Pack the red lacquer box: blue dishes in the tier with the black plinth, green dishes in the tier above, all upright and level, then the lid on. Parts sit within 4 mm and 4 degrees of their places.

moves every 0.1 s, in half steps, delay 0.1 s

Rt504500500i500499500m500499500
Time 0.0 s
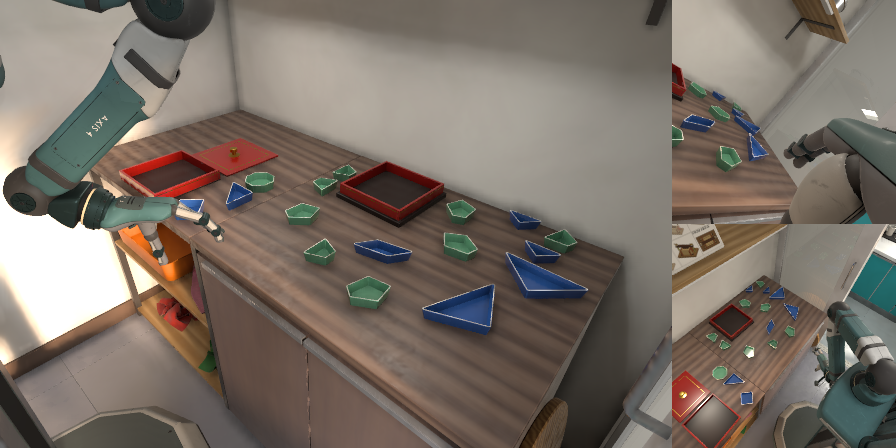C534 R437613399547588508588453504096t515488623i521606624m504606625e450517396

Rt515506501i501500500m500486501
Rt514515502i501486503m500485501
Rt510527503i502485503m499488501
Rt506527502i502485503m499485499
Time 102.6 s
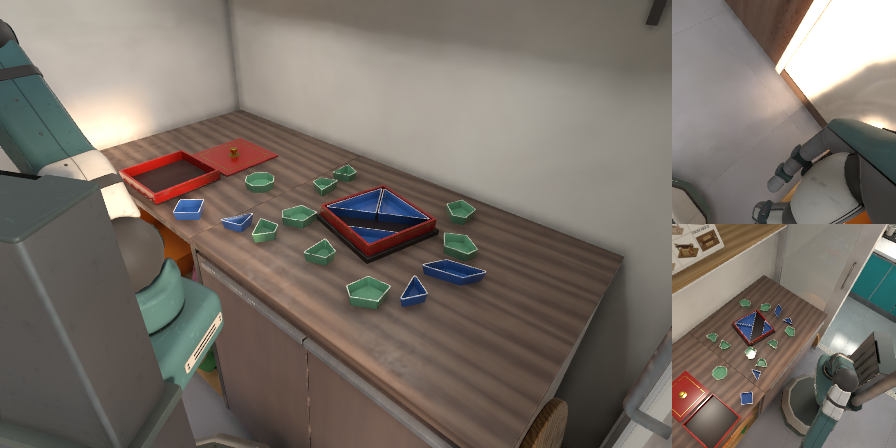C534 R320639441549581466434559546005t521530625i521558626m505541564e379532404

R635504541500540500500
R635504541500542500500
R635504541498542499500
R632504541498544499500
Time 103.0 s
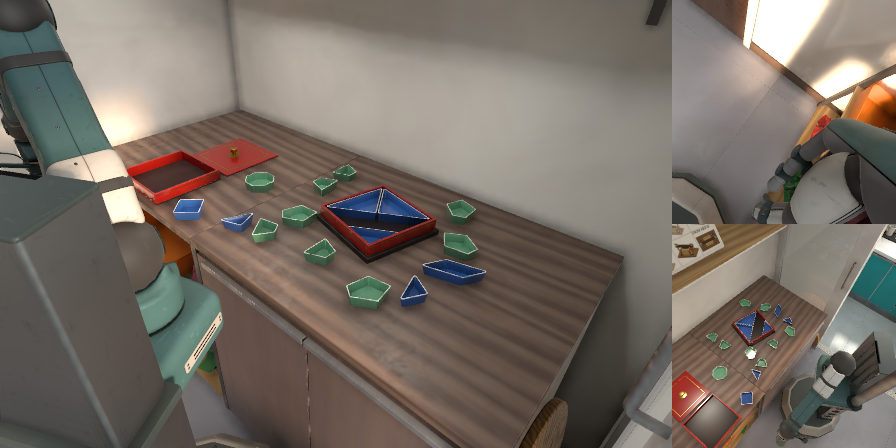C534 R351640450536581453452559564005t521530625i521558626m505541564e393525406

R632504541500546500500
R633504540500548500500
R632504538500548500500
R632506538500548500500
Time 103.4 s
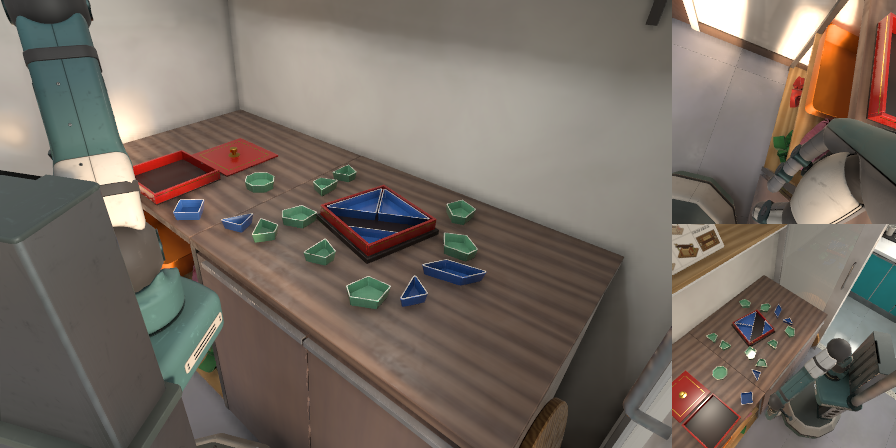C534 R377641458518580443476560576005t521530625i521558626m505541564e406521408

R632506538500548500500
R632504541500548500500
R632504541500548500500
R630506540500548500500
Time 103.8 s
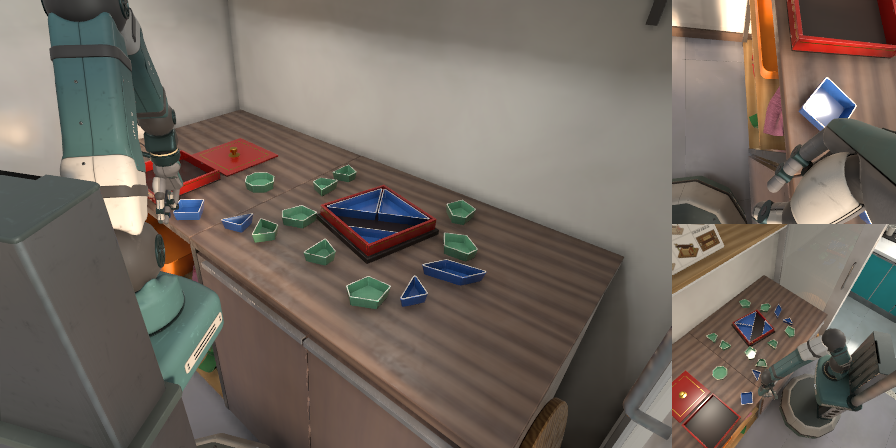C534 R400642464500580440500560580005t521530625i521558626m505541564e417521410

R629506539500546500500
R629506539500544500500
R619508535500538500500
R600512530500532500500
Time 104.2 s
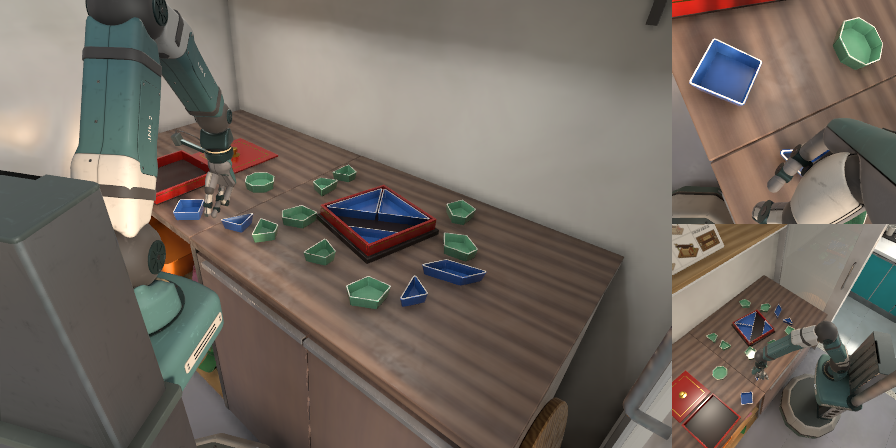C534 R430643474477580444530560574005t521530625i521558626m505541564e429524415

R560522521500518500500
R525532510
R505524504
hold
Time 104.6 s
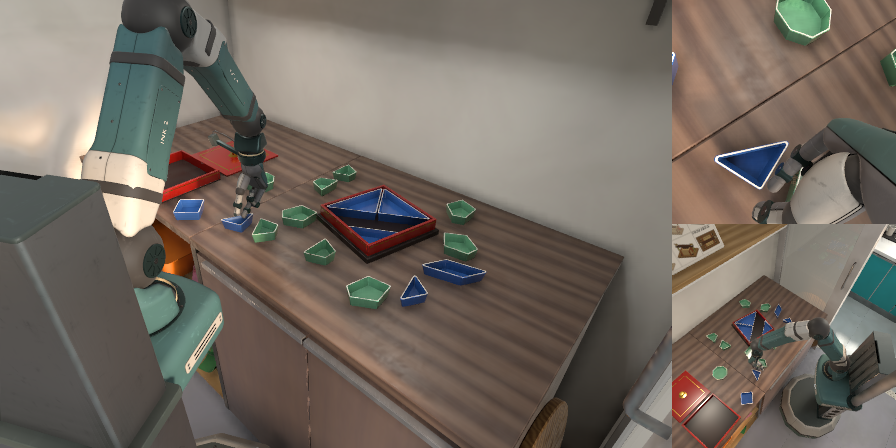C534 R443647478469579448540561568005t521530625i521558626m505541564e435528420

hold
R499500502500502500500
hold
R500500500
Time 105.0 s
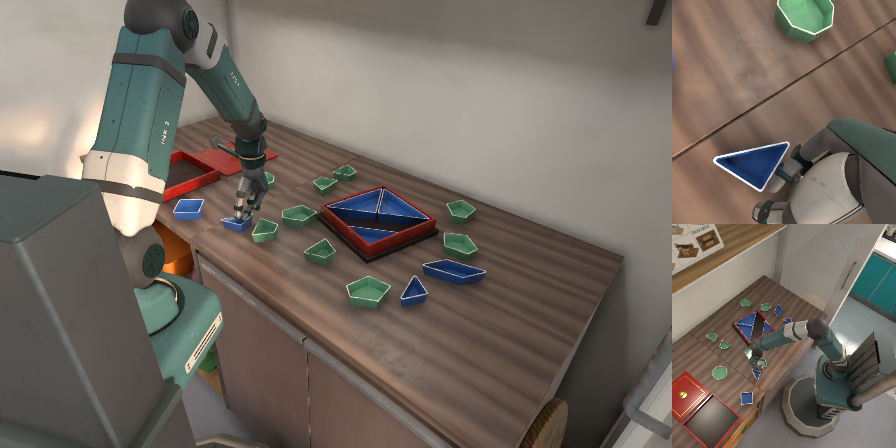C534 R443648478469580448541560569005t521530625i521558626m505541564e436529421

Rt504506500i500491497
Rt509515498i500489496
Rt509514497
Rt508510497
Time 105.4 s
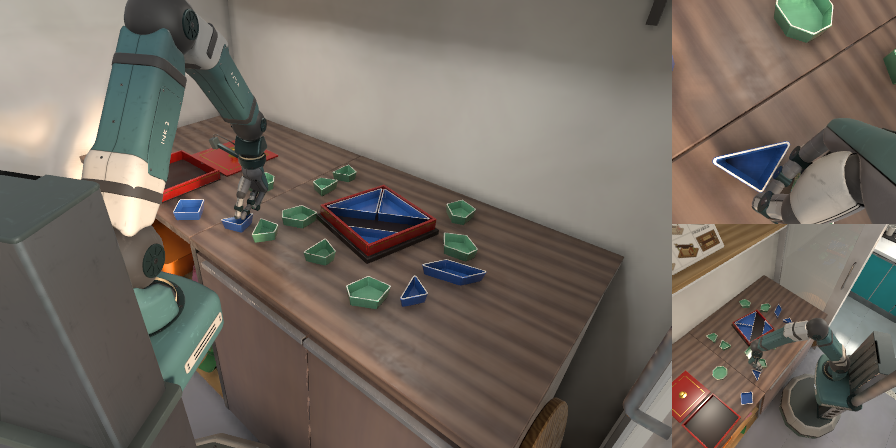C534 R443648478469580448541561568000t525536624i521551623m505541564e436529421

Rt506505498
Rt505504498
Rt504503499
Rt504502499
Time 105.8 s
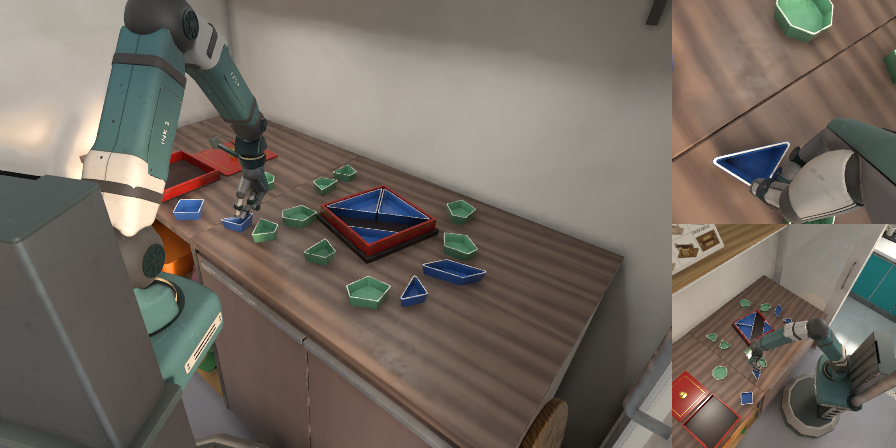C534 R443648478469580448541561568000t535544622i521548622m505541564e436529421

Rt504501499
Rt503500499
Rt503500499
Rt503500499
Rt503500499
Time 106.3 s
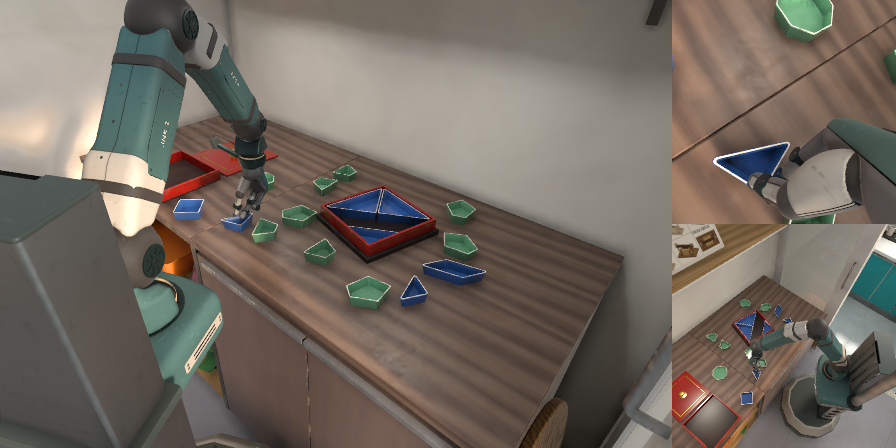C534 R443648478469580448541561568000t539545621i521547622m505541564e436529421

R502502501t500499500
R510514503500504500500t500499500
R517526504501508498500
R516536503501508498500
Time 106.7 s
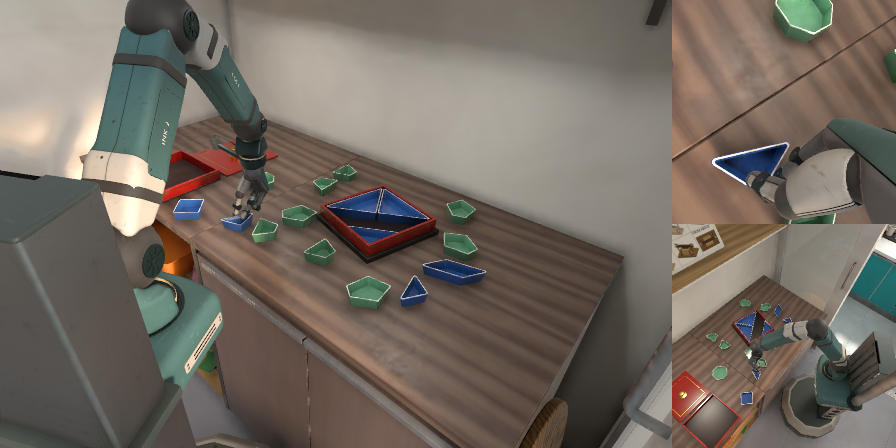C534 R444649478469580448542560568000t541545620i521547622m505541564e436529422

R506536502
R500524500500500500500
hold
Rm500500502
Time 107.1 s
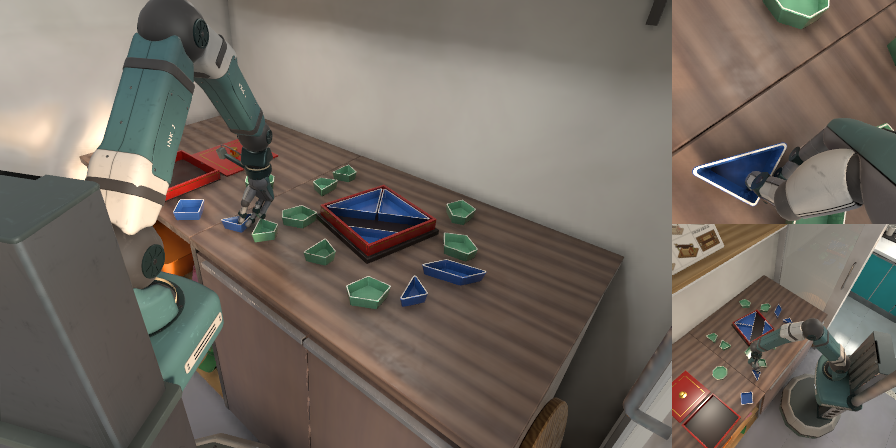C534 R446656479467580450544560567000t542544620i521547622m505540563e438532425

Rm500500503
Rt491508498m500500503
Rm500501503
Rt491509498
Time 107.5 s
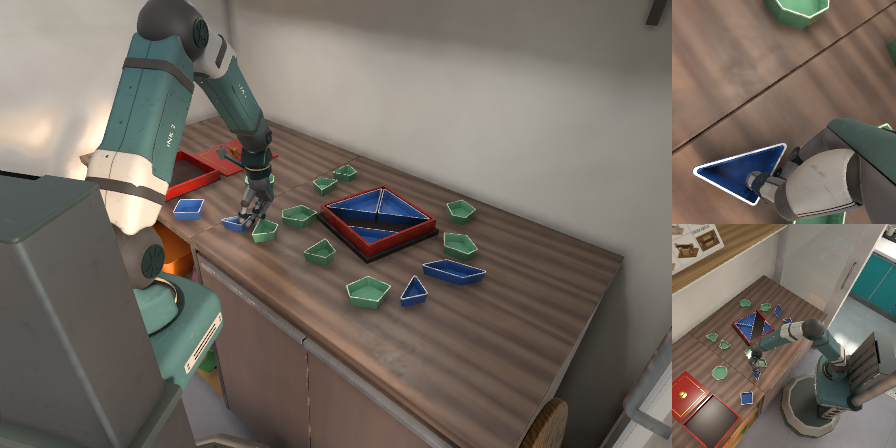C534 R446656479467580450544560567000t540546620i521547622m505539564e438532425

Rt491509498i499500499m500503502
Ri499501499m500502501
Rt491508498
Rt492508498i500499500
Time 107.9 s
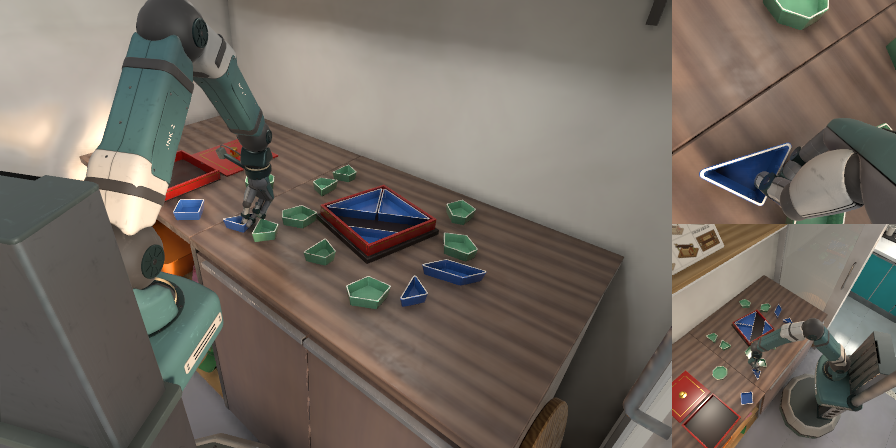C534 R446655479467580450544559567000t534550619i520549622m505541564e438532425

Rt492508497
hold
hold
R500484500
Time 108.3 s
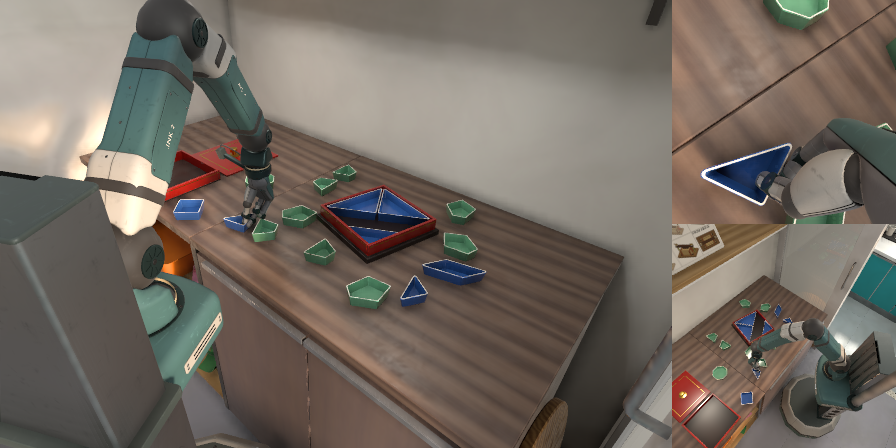C534 R446655479467580450544559567000t534551620i520550622m505541564e438532425

R500456500
R507420498500508500500
R522400495500522500500
R559422491499558502500
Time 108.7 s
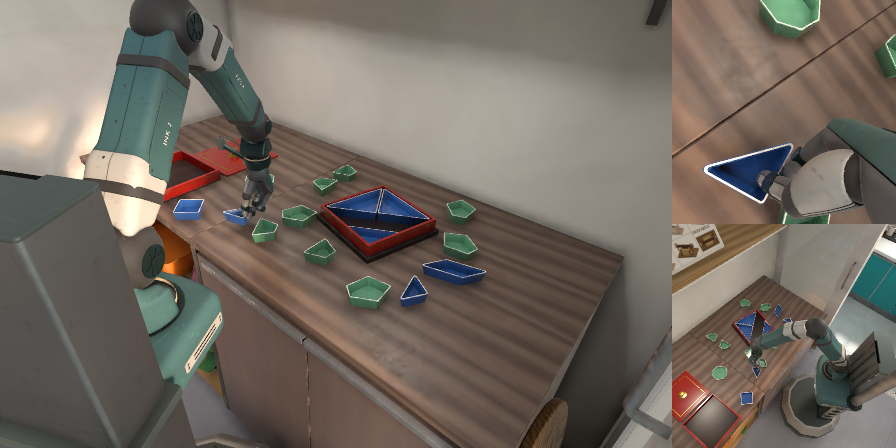C534 R446647479466580451545560566000t534552619i520551623m505541565e437528420

R594458487497592500500
R612484483497608500500t492506498
R612496483499612502500
R610502487498610499500
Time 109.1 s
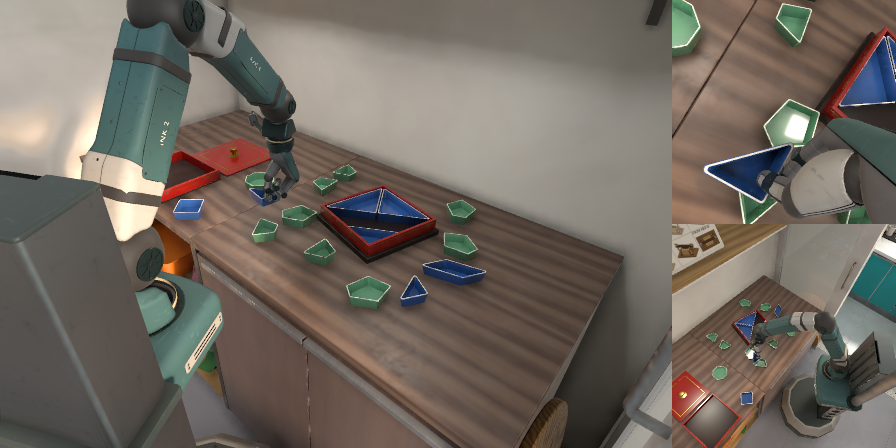C534 R459636478447580471570560539000t534552619i520551623m505541565e442524412

R610502489498608499500
R613500492498606499500
R613502492498606499500
R613502495498604499500
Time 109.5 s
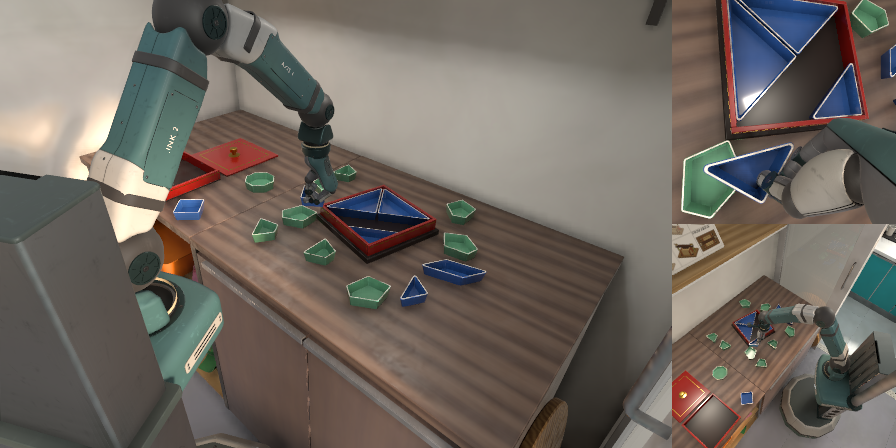C534 R482635477442580516576560477000t534552619i520551623m505541565e451526410

R613502498498602499500
R615502499498600499500
R615502502498598499500
R615502502498598499500
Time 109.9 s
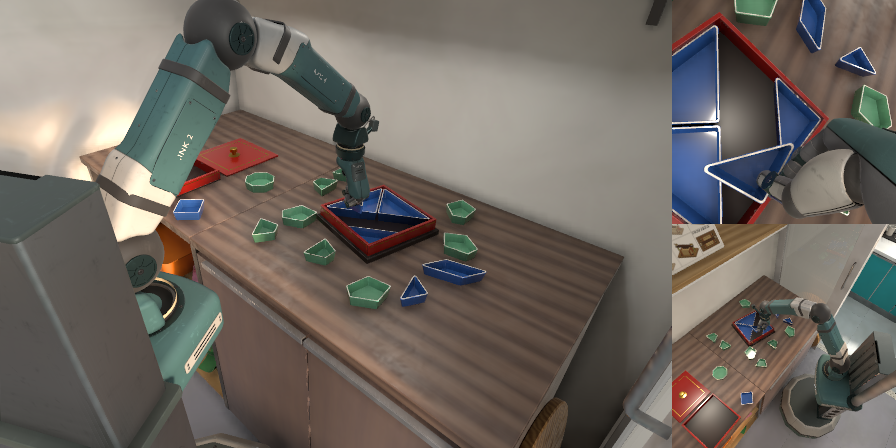C534 R507635477467580550541560431000t534552619i520551623m505541565e460532412

R615502502498596499500
R605506501498584499500
R587514502498568499500
R551524501500542497500
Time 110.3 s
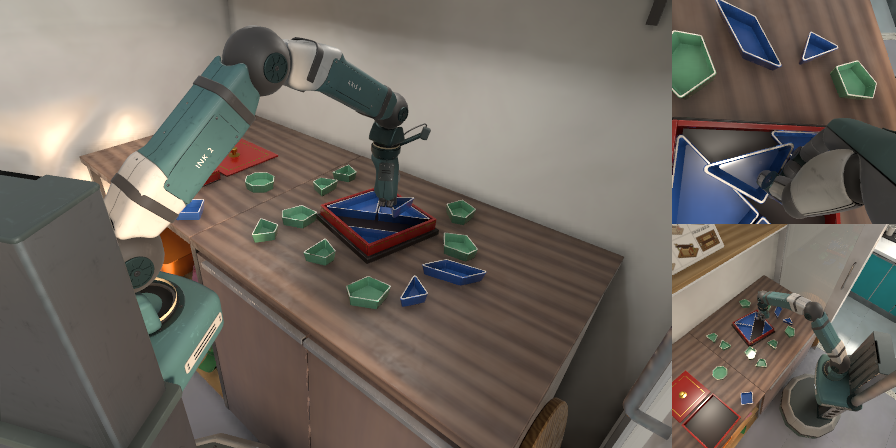C534 R535636478510581557482558421000t534552619i520551623m505541565e471542416

R520532501
R503522500
hold
R497500500500500500500
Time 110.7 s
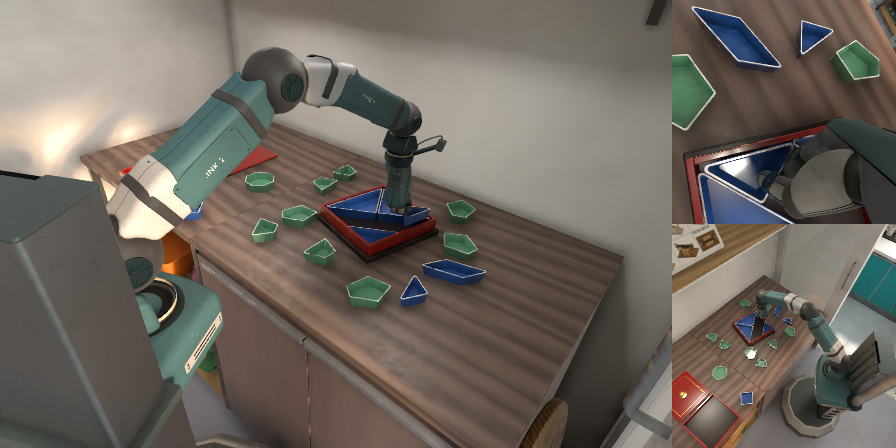C534 R542641478521581554468558425000t534552619i520551623m505541565e476548418

hold
R500502500
R503512500t495503499i500498499
R506526499499500502500
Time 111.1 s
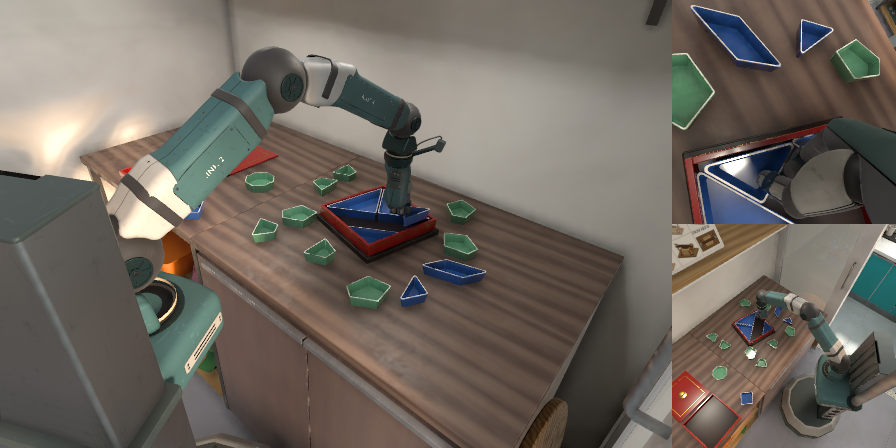C534 R542642478521581554468558425000t534552619i520551623m505541565e476548418

R503532500
R500532500t495504499
R497532500
R499528502
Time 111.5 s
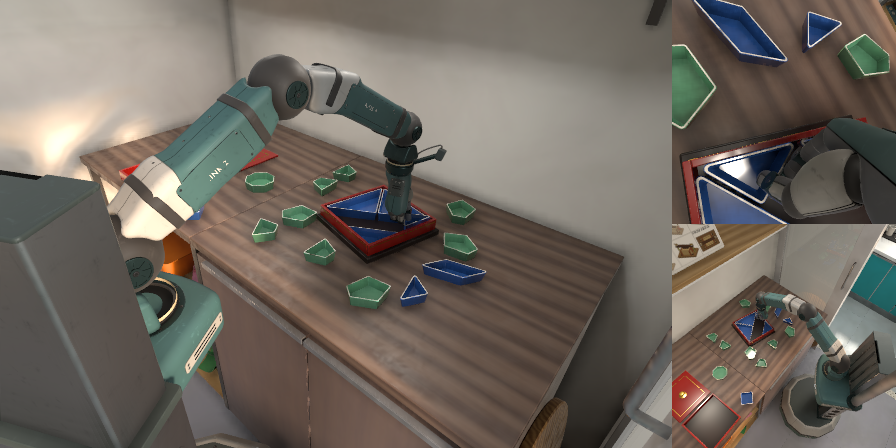C534 R543647478521582554468557425000t534552619i519551622m505541565e477551419

R500516500
hold
hold
R500506500
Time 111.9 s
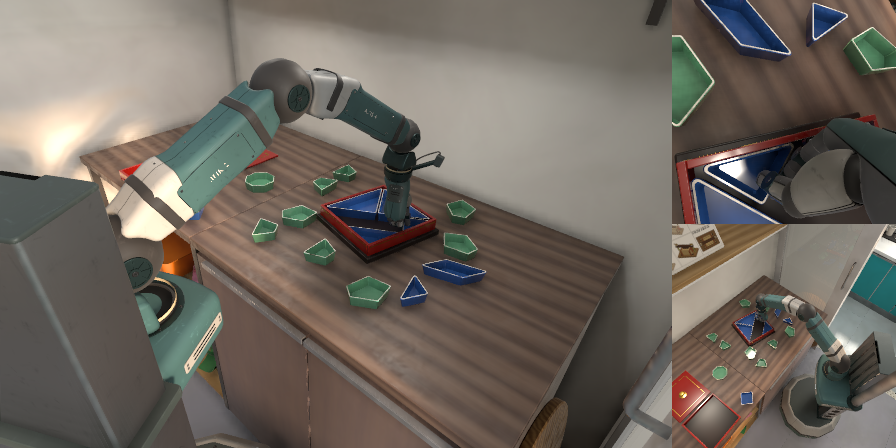C534 R542651478521582554468558425000t534552619i519550622m505541565e478553420

Rt502495502i500499500
Ri500501500
Rt502495502i500501500
Rt502496501i500501500
Rt502498500
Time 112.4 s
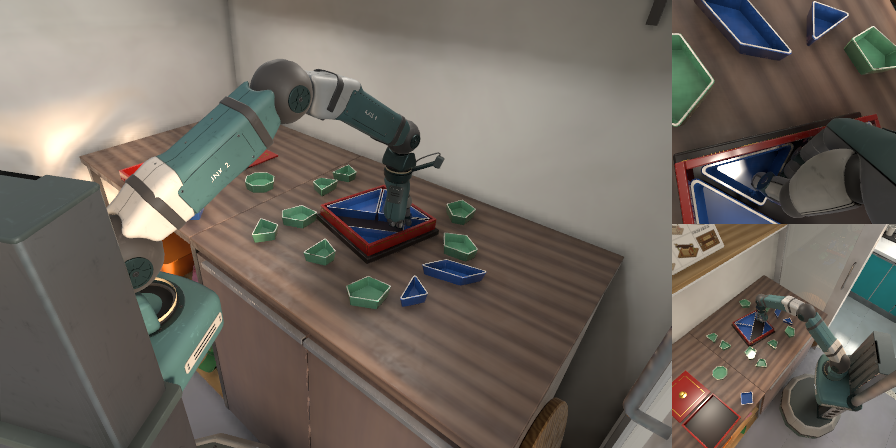C534 R542651478521582554468557425000t537548621i519550622m505541565e478553420

Rt503500499
Rt503502499
hold
Rt502501499
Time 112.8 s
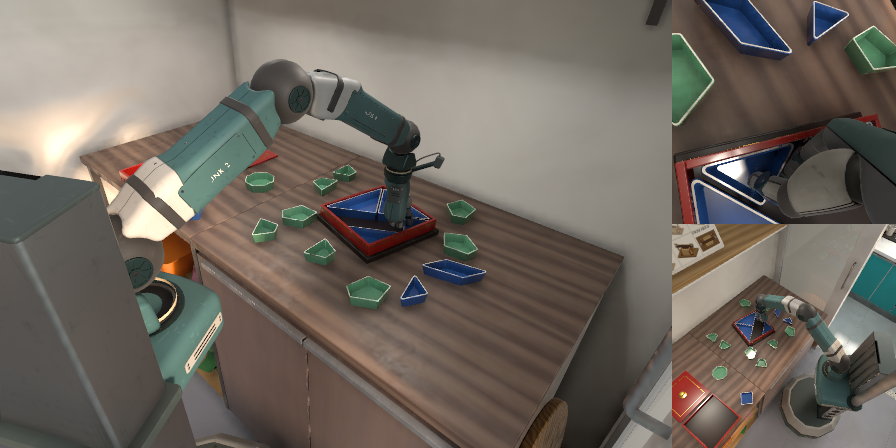C534 R542651478521582554468557425000t540547621i519550622m505541565e478553420

Rt503501499
hold
Rt502500499
Rt502500499
hold
R499500502t501500500
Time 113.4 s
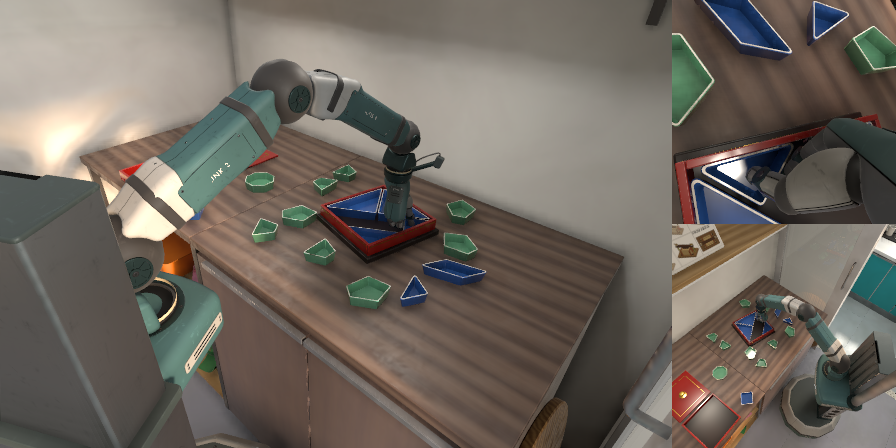C534 R542651478521582554468557425000t544548619i519550622m505541565e478553420

R496496502
R497474500
R492450501500494500500t498498501
R462440505500474500500t496497502
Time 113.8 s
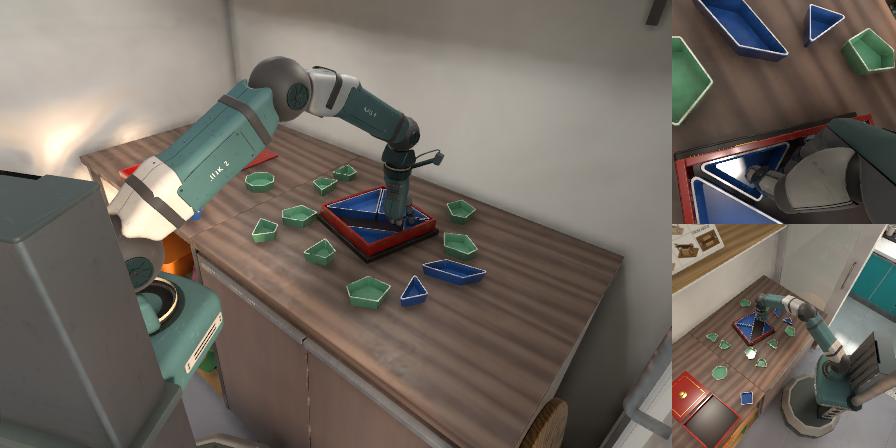C534 R542648478521582554468558425000t545548619i519550622m505541565e477552419

R423444509502450501500t496496502
R390464513502428501500t497497502
R374486515502414501500t498498501
R370500517502408501500
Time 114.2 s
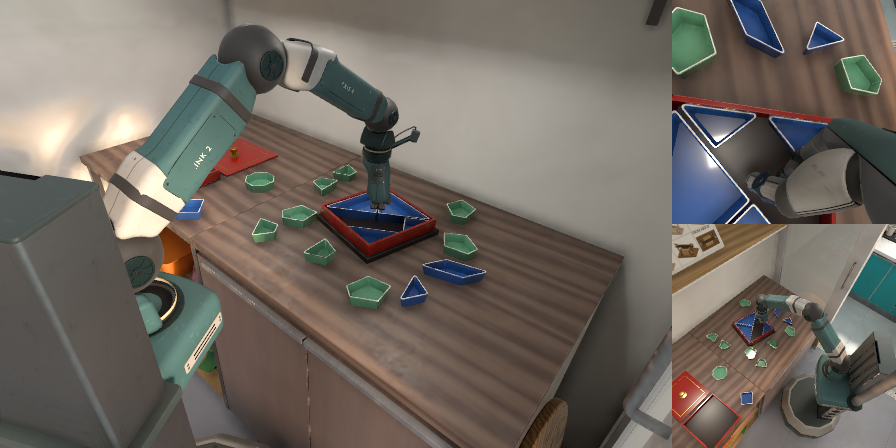C534 R527639480503581558493558419000t541544621i519550622m505541565e468540416

R370500517502406501500
R370500517502404501500
R371500518502404501500
R373500522500402503500
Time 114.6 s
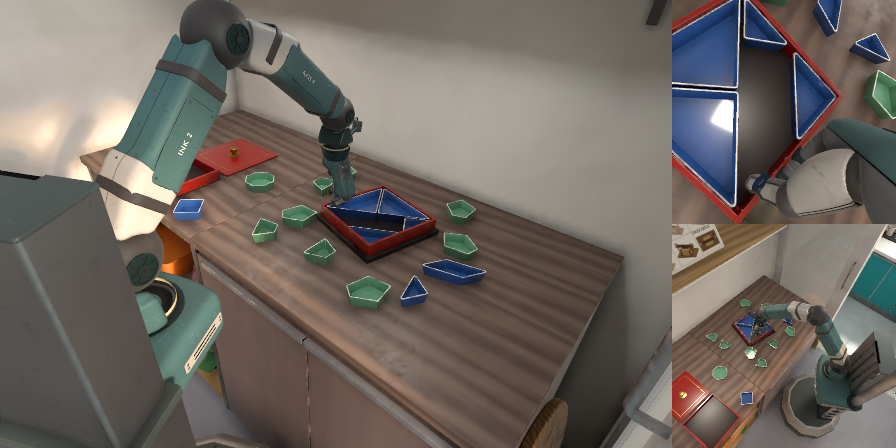C534 R495639484461580545550560438000t540543621i519550622m505541565e456532415

R374498524502400501500
R374500524502398501500
R375500526502398501500
R375500529502396501500
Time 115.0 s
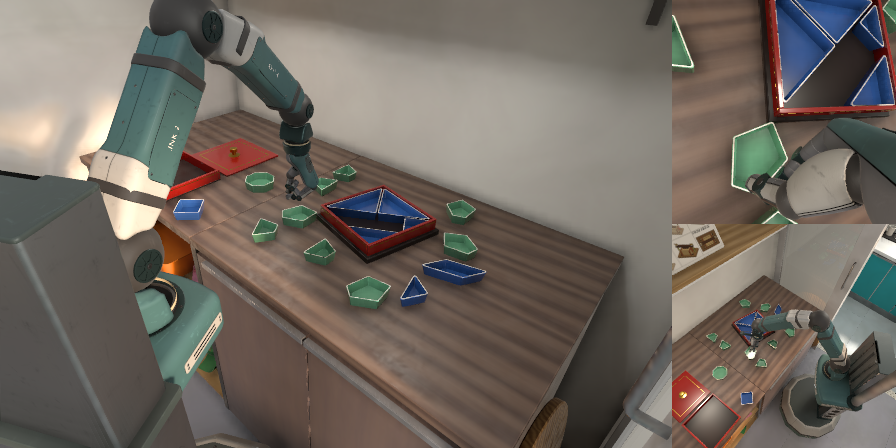C534 R467639487440580508579560487000t540543621i519550622m505541565e446528417

R372500532502394501500
R374500534502394501500
R371500537502394501500
R367500538502392501500
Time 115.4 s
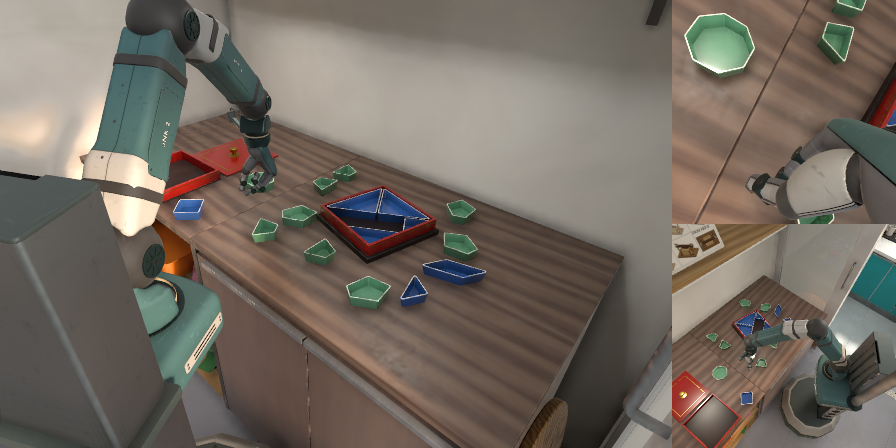C534 R441639492451580465565561546000t540543621i519550622m505541565e436529421

R370502538502396501500
R391520532502412501500
R416538524502434501500
R453546513500462500500
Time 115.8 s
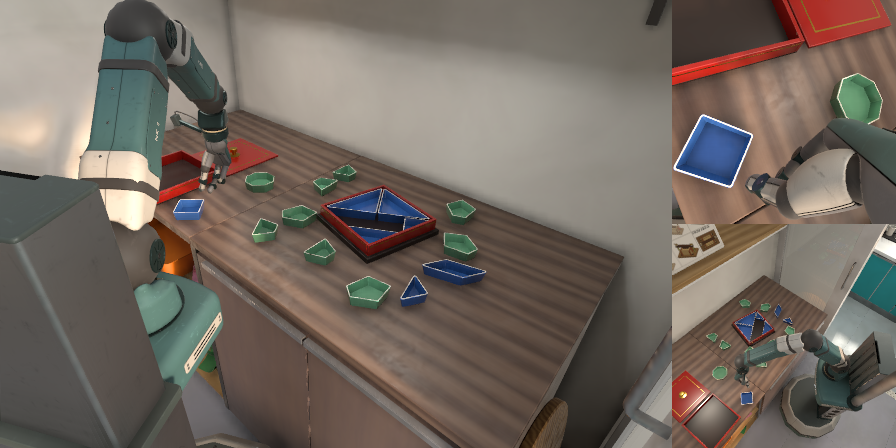C534 R417641497484580442521560577000t540543621i519550622m505541565e424534429

R484542507
R500526503
R502510501
hold
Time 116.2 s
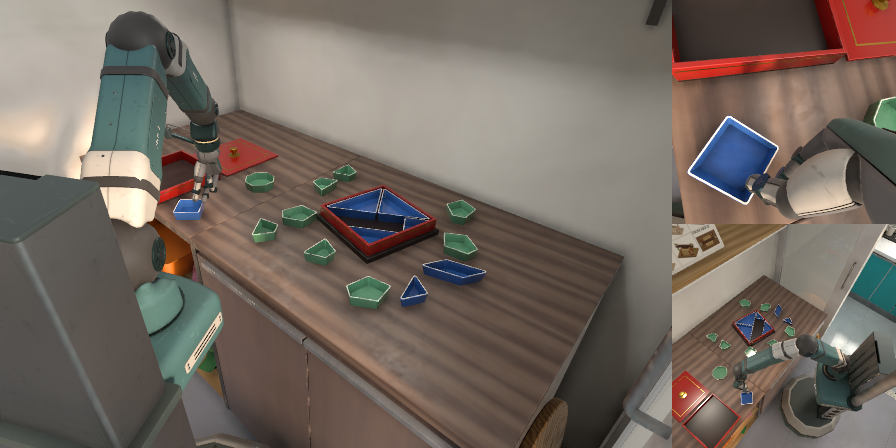C534 R414648498491579440512561579000t540543621i519550622m505541565e421539434

hold
R502516501
R502532501
R500538500
R500532500
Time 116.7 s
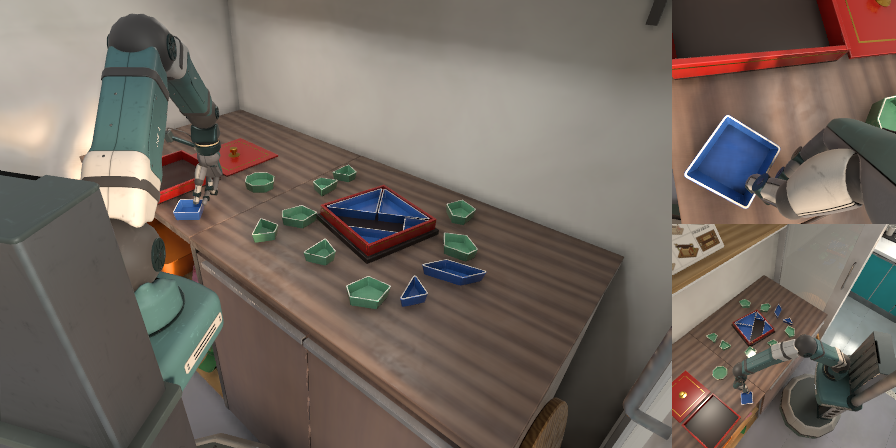C534 R414652499491580440512560579000t540543621i519550622m505541565e421540435

R500520500503500500500
hold
Rt500499500
hold
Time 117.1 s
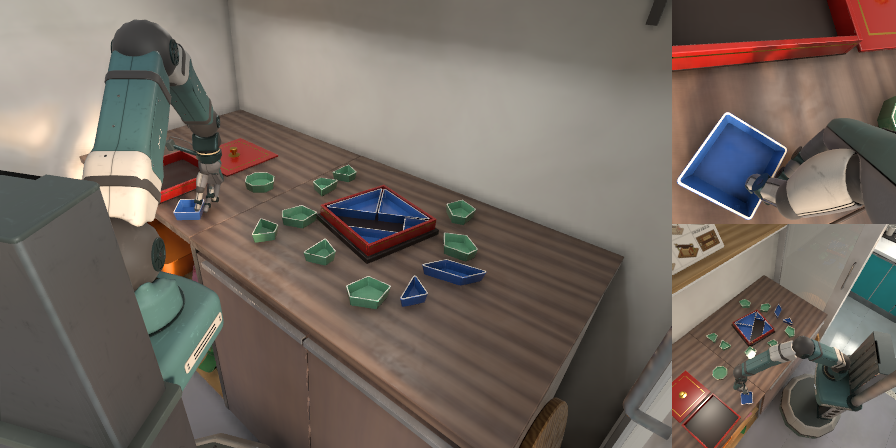C534 R414656499491580441512560579000t540543621i519550622m505541565e421542436

Rt490507498i501497499m500499498
Rt490510497
Rt490514495m500499499
Rt491514494i501497499
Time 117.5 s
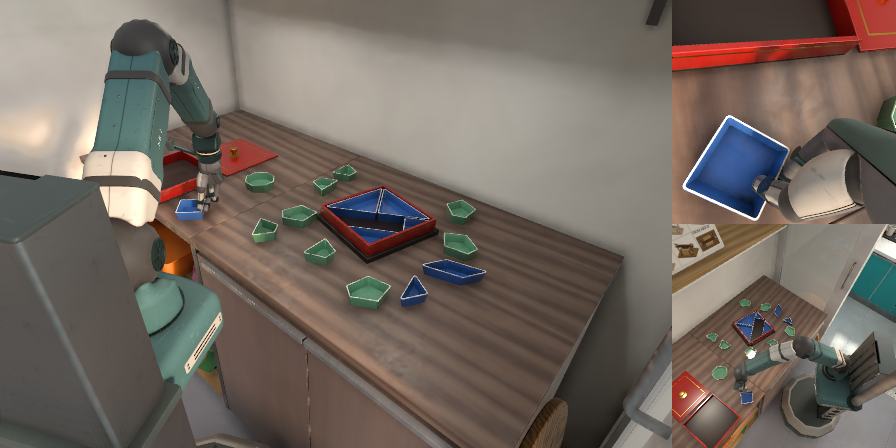C534 R414656499491580441512560579000t534547621i520549622m505540564e421542436

Rt491514493i500496499
Rt492514493i500496499
Rt493511495i500496499
Rt493510496
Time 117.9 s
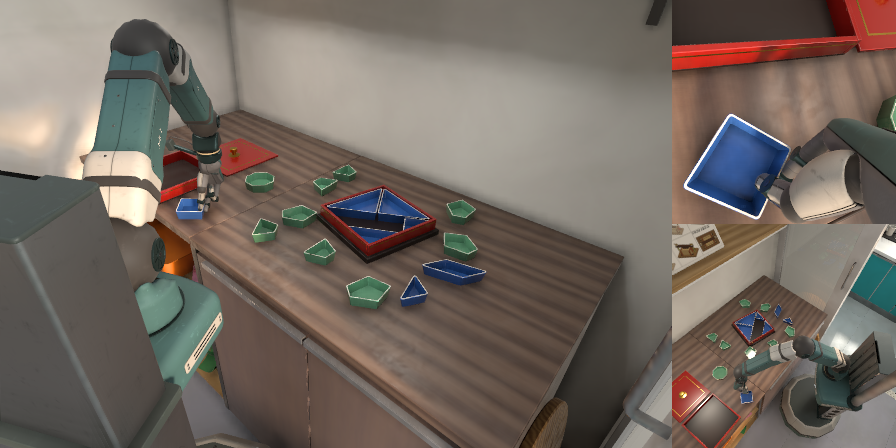C534 R414656499491580441512560579000t533549620i521550623m505540564e421542436

hold
hold
R500476500
R503448500500502500500
R511414496500510500500
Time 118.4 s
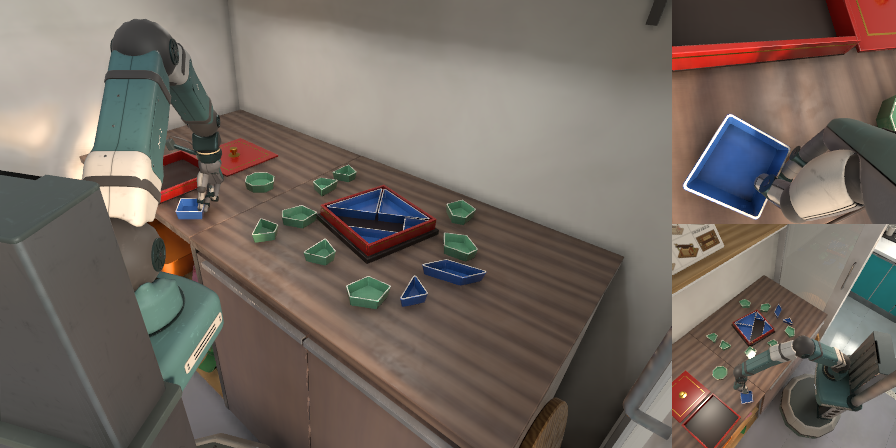C534 R414655499491580441512560579000t534548620i521550623m505540564e421541436

R528398492500524500500
R565422481499558502500
R601462469497590500500
R619488463497606500500
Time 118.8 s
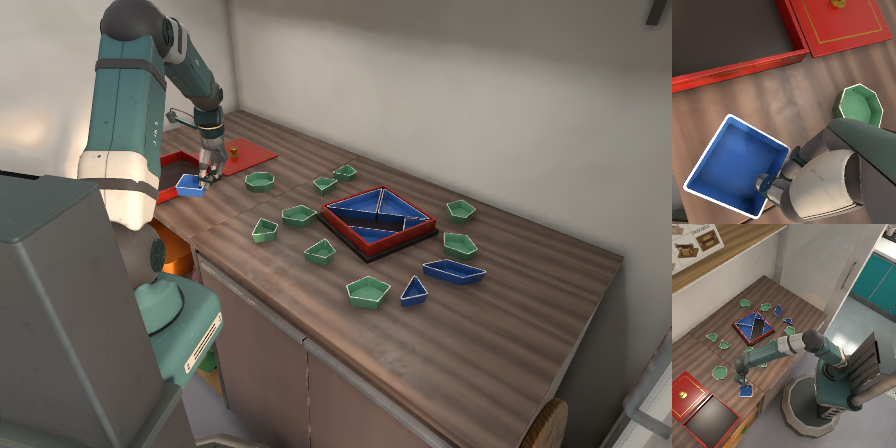C534 R420637497479581445528559575000t534548620i521550623m505540564e425532427

R617496464497608500500
R615500465500608500500
R616500466500610500500
R615500468500608500500
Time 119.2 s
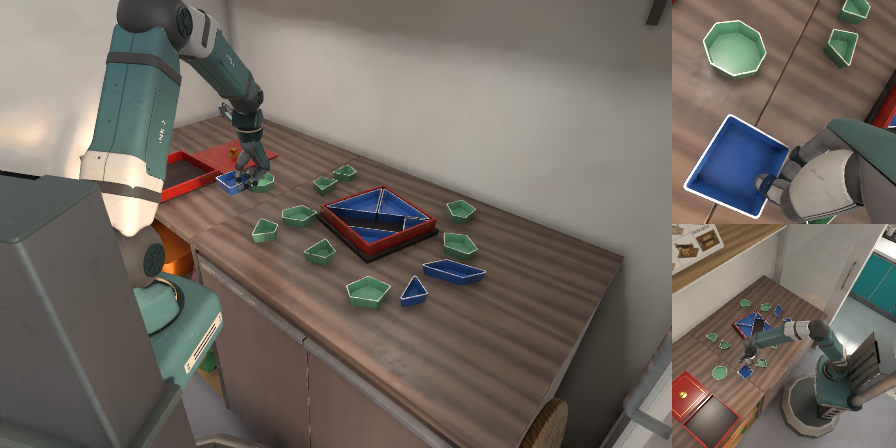C534 R440636491448580469569560540000t534549620i521550623m505540564e435527419

R614500472498608499500
R613502473497606500500
R614502475498604499500
R613502476498604499500
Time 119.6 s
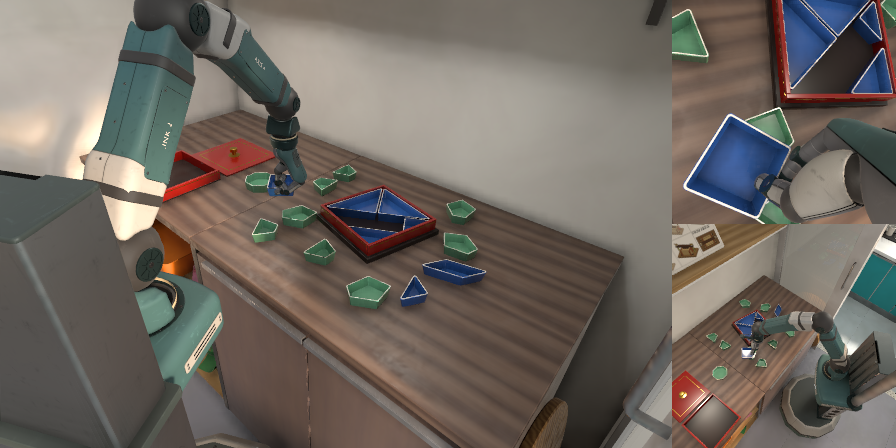C534 R466635486443580519575560473000t534549620i521550623m505540564e443526414

R613502479498602499500
R615502480498600499500
R616500482498600499500
R618500483498600499500
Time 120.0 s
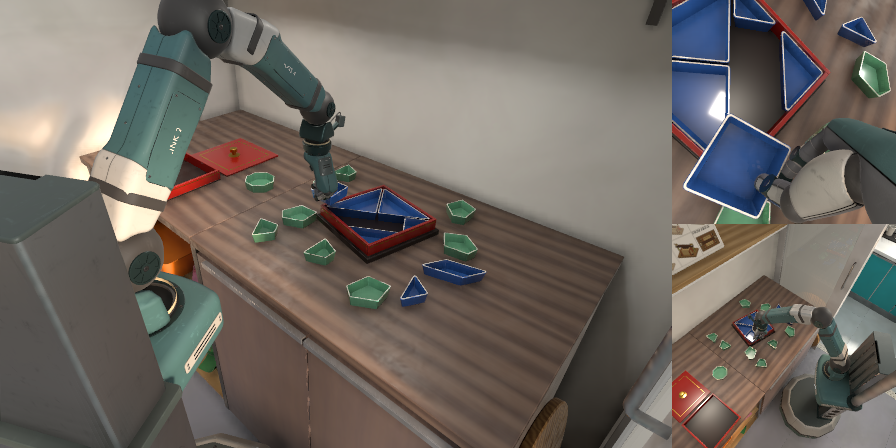C534 R491636483470580552537559429000t534549620i521550623m505540564e451528413

R618502486498598499500
R610506487498588499500
R593512488500574497500
R555524493501544498500
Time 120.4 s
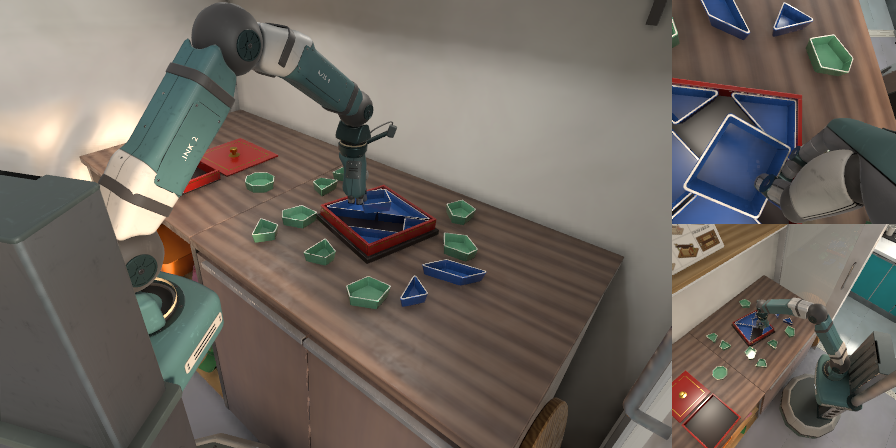C534 R517636480510581557483558420000t534549620i521550623m505540564e461534415

R520532498500518500500
R502522501
R500508500501500498500
hold
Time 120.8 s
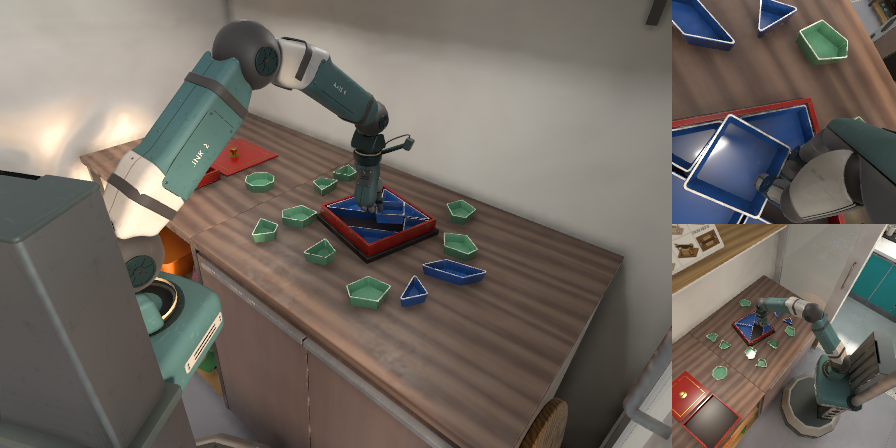C534 R524641479522582554468558425000t534549620i521550623m505540564e466539417

hold
R497508503499506502500
R499516504497512500500t495506498i500497499
R501524506499510502500
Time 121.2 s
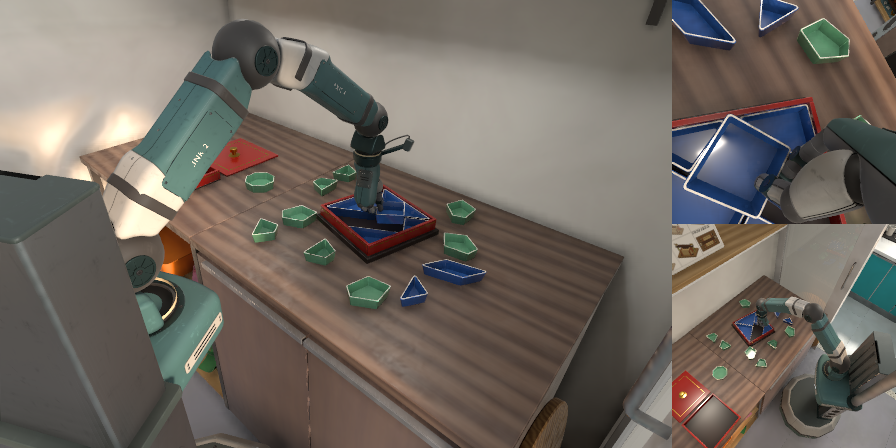C534 R524642479523581554467558426000t534549620i521550623m505540564e466539417

R500526503500506500500
R500528500t495507497
R498526499
R498524499
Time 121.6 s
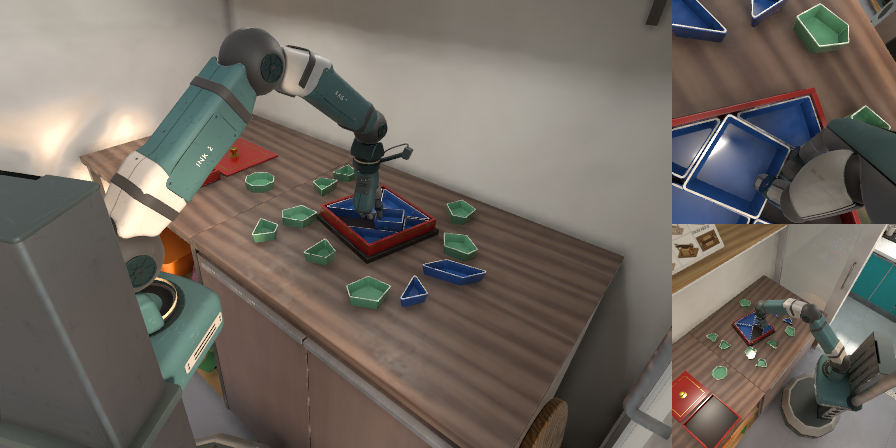C534 R525646480525582552463558427000t534548620i521550623m505540564e468542419

R498518499
R498510499
hold
hold
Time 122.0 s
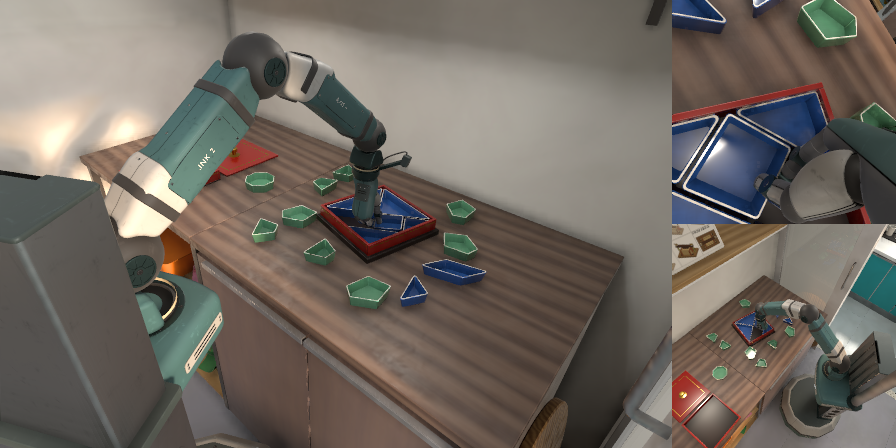C534 R524651479525582552463558427000t534548620i521550623m505540564e468543420

hold
Rt502495502i500499500
Ri500499500
Rt502495502i500501500
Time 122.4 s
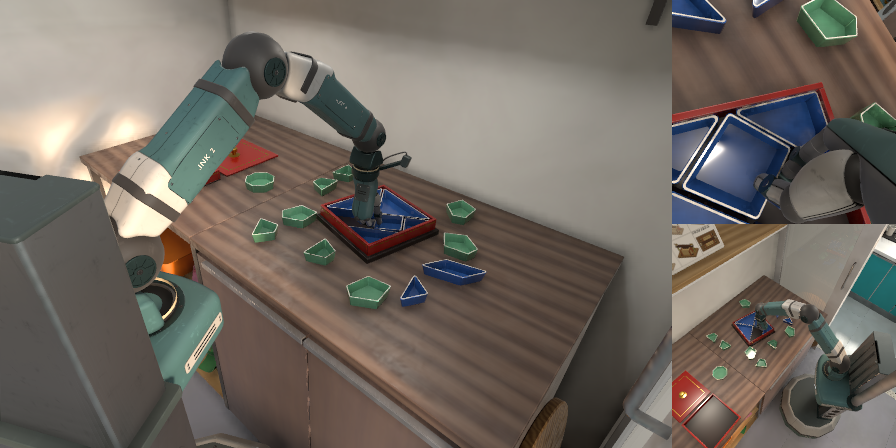C534 R524651479525582552463558427000t534548620i521550623m505540564e468543420

Rt502496501i500501500
Rt502498500
Rt502500499
Rt502501499
Rt502502499
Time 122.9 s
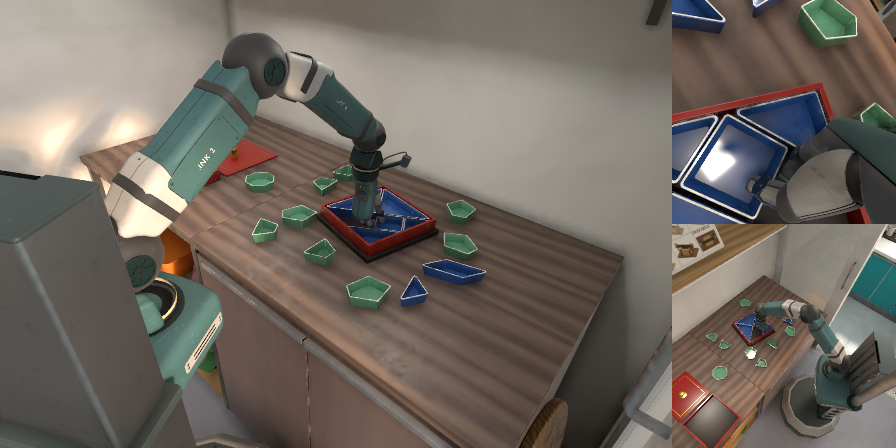C534 R524651479525582552463558427000t539543621i521550623m505540564e468543420

Rt502502499
Rt502501499
Rt502501499
Rt502500499
Rt505500499
R497500500
R496496502500498500500
